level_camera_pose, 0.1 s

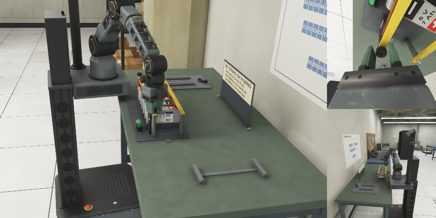R -15 596 1276, 0 100 0, 73 0 68, 34. Base. Camera 739, 2 42 91, 100 -4 0
R496649569500600500573500568034 B500500500

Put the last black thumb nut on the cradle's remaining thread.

R496649569500600500573500568039
